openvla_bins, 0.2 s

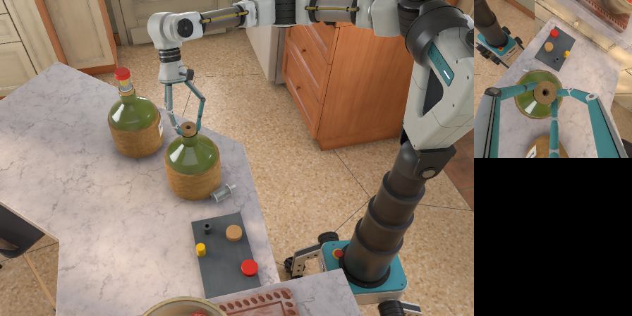R -161 -84 1224, 11 91 39, -97 18 -17, 33, tips 0 -44 200, 10 7 200, -9 9 200. Base. Camera 1137, 0 -65 -76

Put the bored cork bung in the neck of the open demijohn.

128 128 128 128 128 128 27 128 136 126 127 123 126 130 123 125 128 128 128
